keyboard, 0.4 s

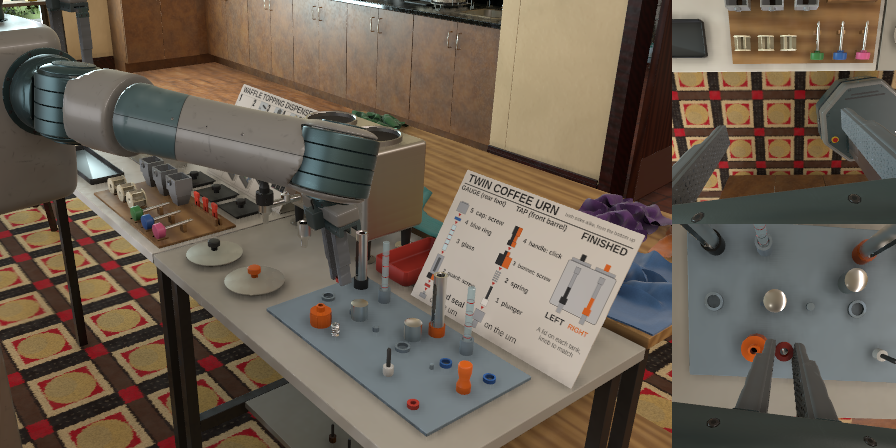R 13 658 1236, 14 99 8, 52 -1 -85, 20. L -649 359 1810, 0 100 0, 71 0 -71, 128. Base. Camera 790, 0 41 91, 100 -1 0

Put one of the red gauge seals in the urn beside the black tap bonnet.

R> a27 r7 w92 q1 x20
